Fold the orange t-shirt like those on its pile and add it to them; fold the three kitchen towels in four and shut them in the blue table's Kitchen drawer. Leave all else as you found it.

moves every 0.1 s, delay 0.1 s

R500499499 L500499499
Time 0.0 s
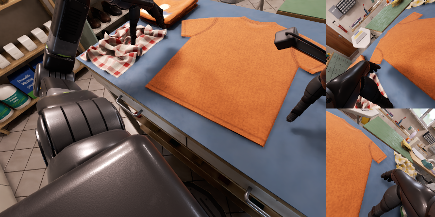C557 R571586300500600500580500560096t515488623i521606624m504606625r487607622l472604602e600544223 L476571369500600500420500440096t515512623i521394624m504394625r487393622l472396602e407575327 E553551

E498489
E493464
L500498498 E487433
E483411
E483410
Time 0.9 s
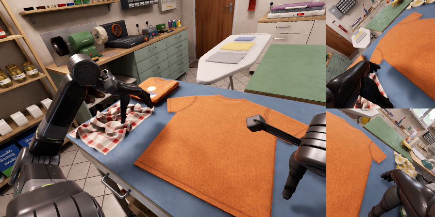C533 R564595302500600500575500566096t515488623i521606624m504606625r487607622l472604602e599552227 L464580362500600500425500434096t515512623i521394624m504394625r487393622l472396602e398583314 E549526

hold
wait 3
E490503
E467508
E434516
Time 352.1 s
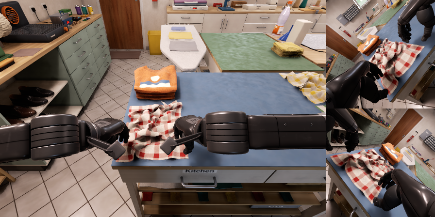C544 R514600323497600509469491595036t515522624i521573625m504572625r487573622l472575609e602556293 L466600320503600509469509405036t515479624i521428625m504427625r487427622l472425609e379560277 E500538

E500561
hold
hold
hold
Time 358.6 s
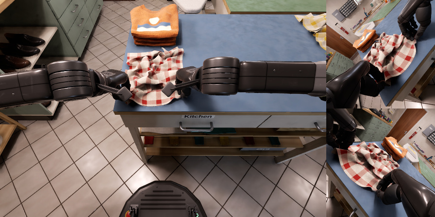C558 R516603331499600506471494596000t516543622i521557625m504555624r487553622l472555609e604555295 L466604328502600506470506405000t516457622i521443625m504443624r488447622l473445609e380558282 E500552

R512473504503502501500 L502473506503498500500
R512474504503502501500 L501474506503498500500
R512474504503502501500e509486492 L501474507503499499500
R512474504503502500500e510484492 L502474506503499499500
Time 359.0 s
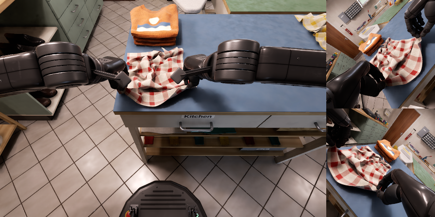C558 R521593333497599510474490596000t516543622i521557625m504555624r487552622l472554609e608550292 L466593331502599510473510404000t516457622i521443625m504443624r488447622l473445609e381554284 E500552

R512474504503502500500 L502473506503498499500
R512474504503502501500 L502474506503498499500
R512474505503502501500 L501474507503498499500
R512474505503502501500 L501474506503498500500
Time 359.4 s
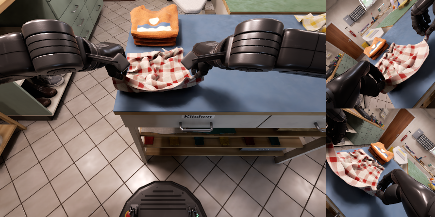C558 R526584335496599514476485596000t516543622i521557625m504555624r487552622l472554609e611546288 L467584334504599514475514404000t516457622i521443625m504443624r488447622l473445609e382550285 E500552

R512473505503502500500 L501473506504498499500l500501500
R512473504503502500500 L502474506504498499500m500502500
R511474504503501501500 L501474507503498499500e504487503
R511475504503501501500 L501475506503498499500
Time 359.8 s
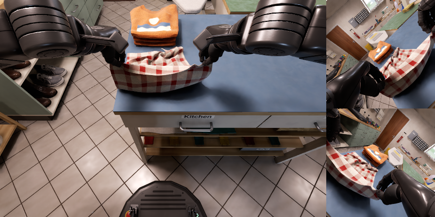C558 R530574338496598518479482596000t516543622i521557625m504555624r487552622l472554609e614542286 L468574337504598519478519404000t516457622i521444625m504443625r488447622l473446609e384546287 E500552

R508483502502501501500 L501483503m500502499r500501500
hold
hold
hold
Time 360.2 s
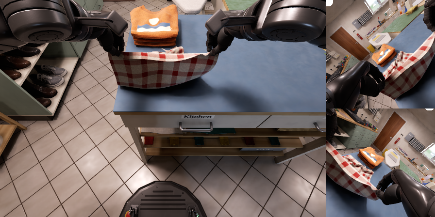C558 R533569339495598520480479596000t515543622i521557625m504555624r487552622l472554609e615541284 L468569339505598521479521404000t516457622i521444625m504443625r488448622l473446609e385544287 E500552

hold
L500499499
hold
hold
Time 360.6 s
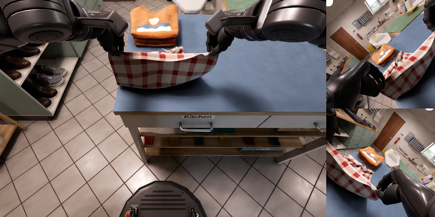C558 R533569339496598520480479596000t515543622i521557625m504555624r487552622l472554609e615541284 L468569339505598521479521404000t516457622i521444625m504443625r488448622l473446609e385544287 E500552

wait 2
R500497500501500500500 L500497500
R501488507503500500500 L500488507503500500500
R501478515506500501500 L500478515506500499500
R501471520508500502500 L500471520508500499500
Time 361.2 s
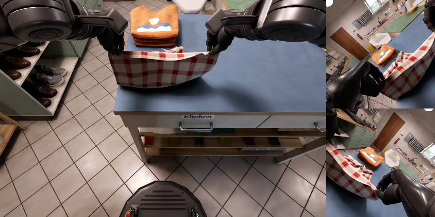C558 R533566341495597522480477595000t515543622i521557625m504555624r487552622l472554609e615540284 L468566341505597523479523405000t516457622i521444625m504443625r488448622l473446609e385543288 E500552

R501471521508500502500e498492501 L500470521508500498500
R501471520508500501500e498491501 L501471520508500498500
R501471519508500501500 L501472519507500498500
R501471518508500502500 L501471518508500498500
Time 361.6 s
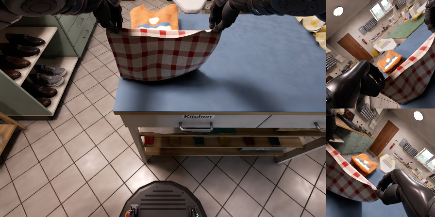C558 R533555349493594532481467592000t515543622i521557625m504555624r487552622l472554609e613537285 L468555349507594532480533408000t516457622i521444625m504443625r488448622l473446609e387540289 E500552

R502472518508500502500t501506498i500494498 L501472518508500498500
R502472517508500502500 L501472517508500499500
R501472516508500501500 L501472517508500499500e505491503
R501473516508501501500e495492503 L500473516508500498500
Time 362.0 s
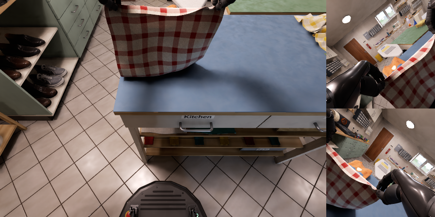C558 R534544357491590542481457588000t516543622i521557625m504555624r487552622l472554609e612536286 L469545357509591541480542412000t516457622i521444625m504443625r488448622l473446609e389538290 E500552

R501473515508500502500 L500473515508500498500
R501472515508500502500 L500473514508500498500
R501474514508500502500 L501473514508500498500
R501474514508500502500 L501474514508500498500
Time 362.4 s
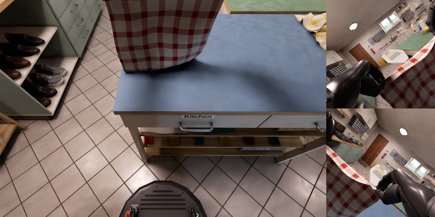C558 R534534364490586551483448584000t516543622i521557625m504555624r487552622l472554609e610533287 L469534364511586551482552416000t516457622i521444625m504443625r488448622l473446609e391535291 E500552

R501474513508500502500 L500474513508500498500
R501474512507500501500 L500475512507499499500
R501474511506500501500 L501474511506500499500
R501474511505500501500 L501474511506500499500
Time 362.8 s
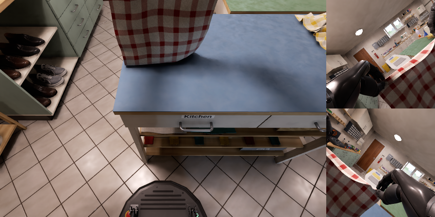C558 R534524369488580559484440578000t516543622i521557625m504555624r487552622l472554609e609532288 L469524370513580558483560422000t516457622i521444625m504443625r488448622l473446609e394533293 E500552

R501474511505500501500 L500474511506500499500e507491503
R501475511506500501500 L500475511505500499500e507490503
R501475510506500501500 L500475510505500499500
R501476510506500501500 L501475510505500498500
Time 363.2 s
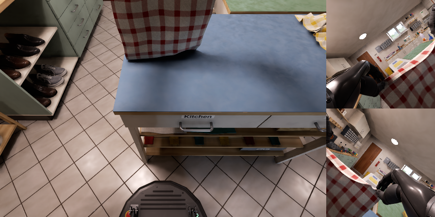C558 R535514375487576564484435574000t516543622i521557625m504555624r487552622l472554609e606529290 L470515375514576564483565426000t516457622i521444625m504443624r488448622l473446609e396530294 E500552

R501476509505500501500 L501476509506500498500
R501476509505500501500e493493503 L500476509506500499500
R500475508505500501500e492491503 L500476508506500499500
R500476507506501501500e494493502 L500476508505500499500
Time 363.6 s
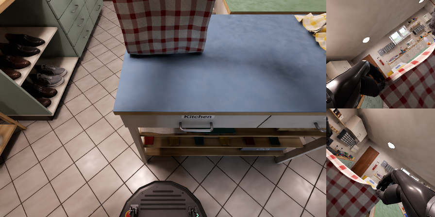C558 R535505379486571569485430570000t516544622i521557625m504555624r487552622l472554609e603526291 L470505379515571569485570431000t516457622i521444625m504443624r488448622l473446609e399528295 E500552

R501476507506500502500e493493503 L500476507505500499500
R501477507506500502500 L500477507505500499500
R501479506505500501500 L501479506505500499500
R500485503 L500485503504499499500
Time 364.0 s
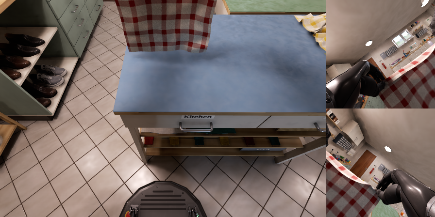C558 R535496383484566574487425564000t516544622i521557625m504555624r487552622l472554609e601524292 L470497383516566573486575435000t516457622i521444625m504443624r488448622l473446609e402525296 E500552

L500492500
R500498498501500500500
hold
hold
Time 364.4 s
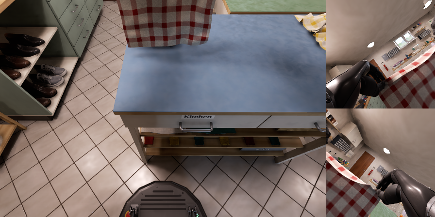C558 R535494383485564575487423563000t516544622i521557625m504555624r487552622l472554609e601524292 L470494383516564575487577437000t516457622i521444625m504443624r488448622l473446609e403525296 E500552

hold
hold
R499499499
hold
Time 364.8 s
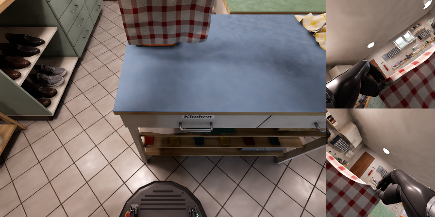C558 R536494383485564575487423563000t516544622i521557625m504555624r487552622l472554609e600524292 L470494383516564575487577437000t516457622i521444625m504443624r488448622l473446609e403525296 E500552

hold
E500489
E500466
E500438
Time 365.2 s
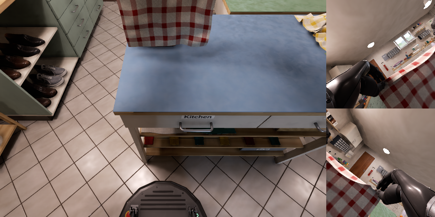C557 R535494383485564575487423563000t516544622i521557625m504555624r487552622l472554609e600524292 L470494383516564575487577437000t516457622i521444625m504443624r488448622l473446609e403525296 E500551

E500422
E500429
hold
hold
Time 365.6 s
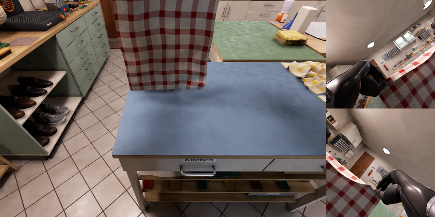C540 R535500380485564575487423563000t516544622i521557625m504555624r487552622l472554609e600530288 L470500380516564575487577437000t516457622i521444625m504443624r488448622l473446609e403531293 E500534

hold
hold
hold
hold
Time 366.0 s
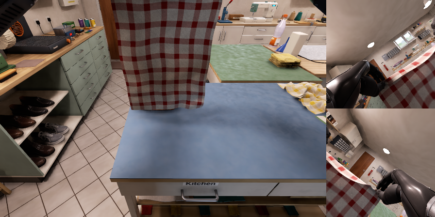C538 R535501379485564575487423563000t516544622i521557625m504555624r487552622l472554609e600531288 L470501380516564575487577437000t516457622i521444625m504443624r488448622l473446609e403532292 E500532

hold
hold
hold
hold
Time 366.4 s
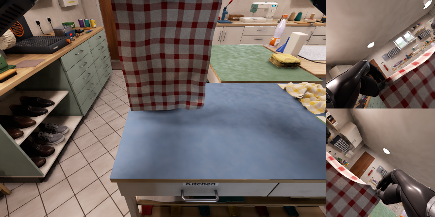C538 R535501379485564575487423563000t516544622i521557625m504555624r487552622l472554609e600531288 L470501380516564575487577437000t516457622i521444625m504443624r488448622l473446609e403532292 E500532

hold
hold
hold
hold
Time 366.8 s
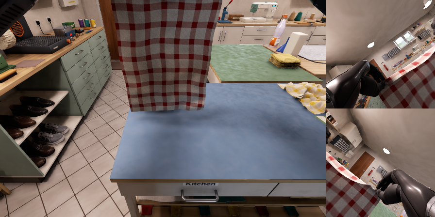C538 R535501379485564575487423563000t516544622i521557625m504555624r487552622l472554609e600531288 L470501380516564575487577437000t516457622i521444625m504443624r488448622l473446609e403532292 E500532

hold
hold
hold
hold
hold
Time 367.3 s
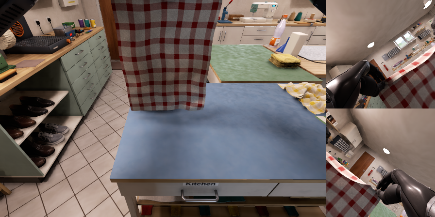C538 R535501379485564575487423563000t516544622i521557625m504555624r487552622l472554609e600531288 L470501379516564575487577437000t516457622i521444625m504443624r488448622l473446609e403532292 E500532

hold
hold
hold
hold
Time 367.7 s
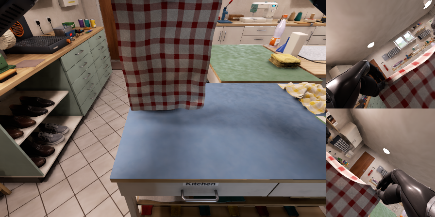C538 R535501379485564575487423563000t516544622i521557625m504555624r487552622l472554609e600531288 L470501380516564575487577437000t516457622i521444625m504443624r488448622l473446609e403532292 E500532

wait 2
R500503509499500500500 L500503509499500500500
R501506518498500500500 L501507518498500500500
R501510523497500500500 L501510523
R501509520498500499500 L501509520498500501500
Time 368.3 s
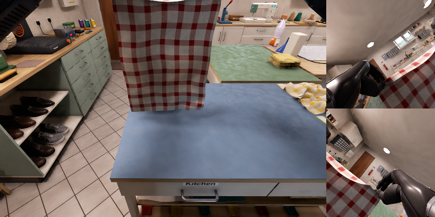C538 R536503384485565574487424564000t516544622i521557625m504555624r487552622l472554609e598532291 L471503384516566574487575436000t516457622i521444625m504443624r488448622l473446609e406533295 E500532

R500509513498500499500 L500509514498500501500e505500502
R501508508498500499500 L500509508498500500500e504499502
R500509504498500500500 L500509504498500500500e502503502
R500510503498500500500 L500510502497500500500e503503503
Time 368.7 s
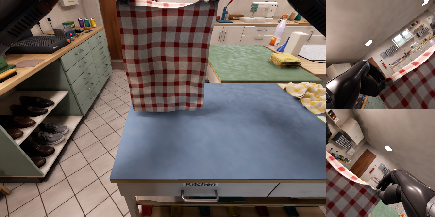C538 R536507389485568572486427567000t516544622i521557625m504555624r487552622l472554609e596533292 L471507389515568572486573434000t516457622i521444625m504443624r488448622l473446609e407533295 E500532

R500510498497500500500 L500510498497500501500
R500511493497500499500 L500511493497500501500
R500510486497500499500 L500510486497500501500
R500510481497500499500 L500510481497500501500
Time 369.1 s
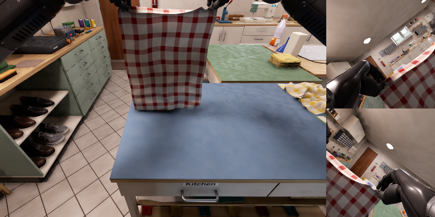C538 R536512388485571569485429569000t516544622i521557625m504555624r487552622l472554609e597534291 L471512389515571569485571431000t516457622i521444625m504443624r488448622l473446609e406535295 E500532

R500511478496500499500e511502493 L499511478497500501500
R499512478496500499500e511500492 L500512478496500501500
R500513480495500499500 L499513480494500501500
R499513481493500499500 L500513481493500501500
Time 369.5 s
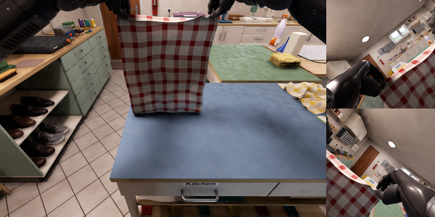C538 R536517381487574566485433573000t516543622i521557625m504555624r487552622l472554609e602535288 L471517381514574566484567427000t516457622i521444625m504444624r488448622l473446609e402536293 E500532

R500513482492500499500 L500514482493500501500
R499514482492500498500 L500515481492500502500
R500515481492500498500 L500515481492500502500
R499516481492500498500 L500515481492500502500
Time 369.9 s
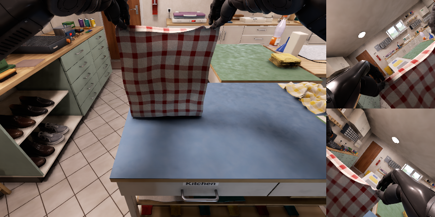C538 R536523374488581558484441579000t516543622i521557625m504555624r487552622l472554609e604535286 L471523374512581558483559421000t516457622i521444625m504444624r488448622l473446609e399536292 E500532

R500516481493500498500 L500516481492500501500e494500496
R499517481492500498500 L500517481492500502500e495499496
R500516480492500498500 L500517481492501502500e495500496
R500518480492500498500 L500518480492501502500e496502498
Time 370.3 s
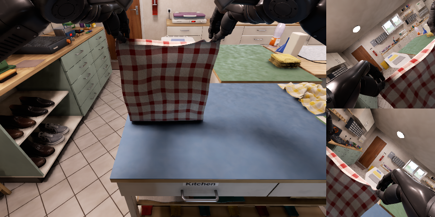C538 R536530367490586550482449584000t516543622i521557625m504555624r487552622l472554609e607536285 L471530367510586550482551416000t516457622i521444625m504444624r488448622l473446609e397537290 E500532

R500518481492500498500 L500518480492500501500e495503497
R499518480492500499500 L500517480493500501500e495502497
R499520479492500499500 L500520480492500502500
R500520479492500498500 L500520480492500502500
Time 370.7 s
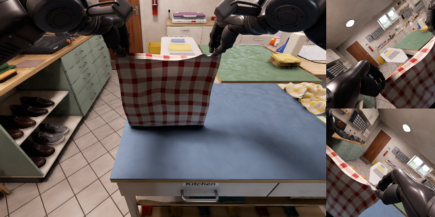C538 R536538359492591540482459589000t516543622i521557625m504555624r487552622l472554609e609537283 L471538359509591541481542411000t516457622i521444625m504444624r488448622l473446609e395538289 E500532

R499520480492500498500 L500520480492500502500
R500521480492500498500 L500521480493500502500
R499522480493500498500 L500521479492500502500
R500522479493500498500 L500522478492500502500
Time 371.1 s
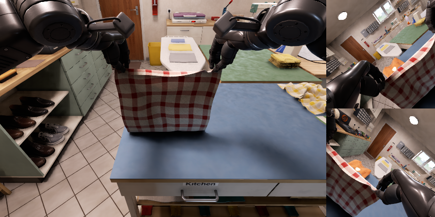C538 R536547351494595531481469593000t516543622i521557625m504555624r487552622l472554609e611539282 L471547351507595531480532407000t516457622i521444625m504444624r488448622l473446609e393540288 E500532

R499522479492500499500 L500522479492500501500
R499523478492500499500e504503496 L500524479492500502500
R499524478492500498500e505503496 L500524478492500502500
R500524478492500498500e505504496 L500525478493500502500e495504497
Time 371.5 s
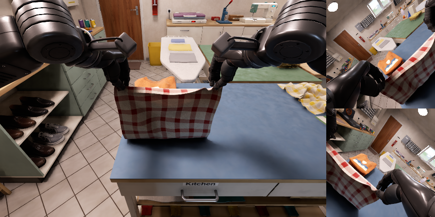C538 R536556343496598521480479596000t516543622i521557625m504555624r487552622l472554609e613540281 L471556343504598521479521404000t516457622i521444625m504444624r488448622l473446609e392542288 E500532

R500525478492500498500e505506497 L500525478493500501500
R500524479493500499500 L500524479493500501500
R499516486495500499500 L500516485495500501500
R500506493
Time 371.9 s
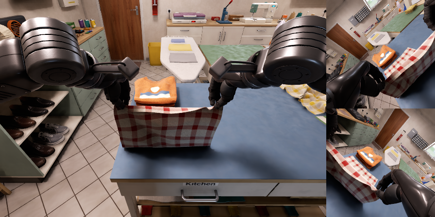C538 R536566334497599512480488597000t516543622i521557625m504555624r487552622l472554609e614542280 L471566335503599512479512403000t516457622i521444625m504444624r488448622l473446609e390544287 E500532

hold
R500499499
hold
hold
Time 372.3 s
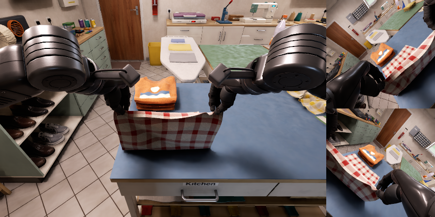C538 R536567334498599510480490597000t516543622i521557625m504555624r487552622l472554609e614542280 L471567334502599511479511403000t516457622i521444625m504444624r488448622l473446609e390544287 E500532

hold
L499498499
hold
hold
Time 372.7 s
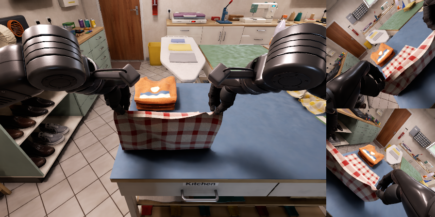C538 R536567334498599510480490597000t516543622i521557625m504555624r487552622l472554609e614542280 L471567334502599511479511403000t516457622i521444625m504444624r488448622l473446609e390544287 E500532

hold
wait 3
E500503
E500520
E500545
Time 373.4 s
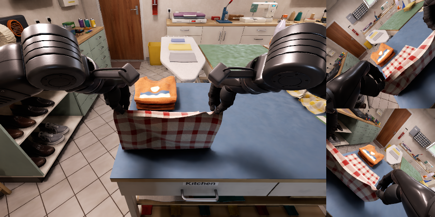C539 R536566334498599510480490597000t516543622i521557625m504555624r487552622l472554609e614542280 L471566334502599511479511403000t516457622i521444625m504444624r488448622l473446609e390544287 E500532

E500566
E500567
E500547
hold
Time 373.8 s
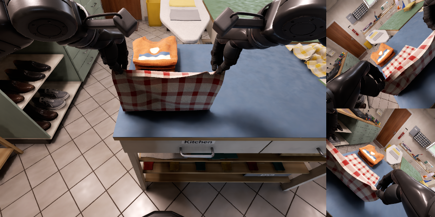C553 R536561336498599510480490597000t516543622i521557625m504555624r487552622l472554609e614537283 L471561337502599511479511403000t516457622i521444625m504444624r488448622l473446609e390539290 E500547

hold
hold
hold
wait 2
R499501508499500500500 L499501508498500500500
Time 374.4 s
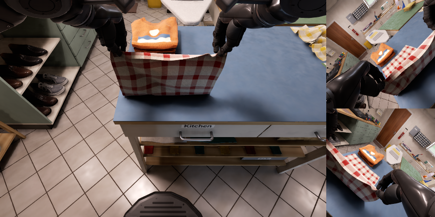C555 R536561337498599510480490597000t516543622i521557625m504555624r487552622l472554609e614536283 L471560337502599511479511403000t516457622i521444625m504444624r488448622l473446609e390538290 E500549

R499503518498499499500 L499503517497500501500
R499505525497499499500 L499505523496500501500
R500506525497499499500 L499506523497499501500
R500506523497500500500 L499506522497499501500
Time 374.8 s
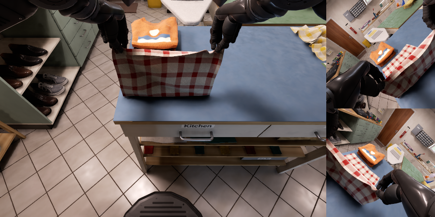C555 R535563345499600506479494598000t516543622i521557625m504555624r487552622l472554609e611537286 L470562345501600506479506402000t516457622i521444625m504444624r488448622l473446609e393539292 E500549

R500507522497500499500 L499507521498500501500
R499508521 L499508521498500500500
R499508521498500500500 L499509520498500500500
R499509521499500500500e491502508 L499509520
